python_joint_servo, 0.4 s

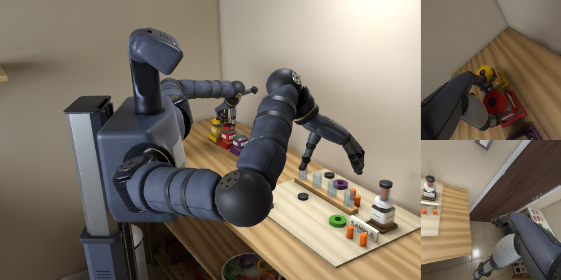R joints 110 45 -76 116 -100 97 -111, 486 -149 389, 0 0 -100, 100 0 0, 96, tips 15 -12 123, 21 106 124, 4 106 125, -13 107 122, -28 104 102. L joints 100 106 -110 73 53 -82 97, 201 823 118, 0 0 -100, 55 -83 0, 47, tips 15 -15 124, 25 -77 125, 6 -77 125, -10 -40 59, -21 -40 54. Torso joints 669. Base. Camera 323 -1098 857, -10 92 -39, 99 9 -5
right.servo_j([1.921, 0.783, -1.318, 2.025, -1.740, 1.698, -1.937])
right.gripper.move(0.096)
right.move_thumb(0.015, -0.012, 0.123)
right.move_index(0.021, 0.106, 0.124)
right.move_middle(0.004, 0.106, 0.125)
right.move_ring(-0.013, 0.107, 0.122)
right.move_little(-0.028, 0.104, 0.102)
left.servo_j([1.742, 1.849, -1.916, 1.272, 0.928, -1.431, 1.696])
left.gripper.move(0.047)
left.move_thumb(0.015, -0.015, 0.124)
left.move_index(0.025, -0.077, 0.125)
left.move_middle(0.006, -0.077, 0.125)
left.move_ring(-0.010, -0.040, 0.059)
left.move_little(-0.021, -0.040, 0.054)
torso.move(0.669)
base.move(0.000, 0.000, 0.000)

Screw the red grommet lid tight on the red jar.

right.servo_j([1.920, 0.782, -1.319, 2.024, -1.742, 1.697, -1.936])
left.servo_j([1.734, 2.070, -1.858, 1.389, 1.053, -0.933, 0.838])
left.gripper.move(0.033)
left.move_thumb(0.017, -0.044, 0.117)
left.move_index(0.023, -0.062, 0.122)
left.move_middle(0.006, -0.063, 0.121)
left.move_ring(-0.010, -0.041, 0.057)
left.move_little(-0.021, -0.041, 0.052)
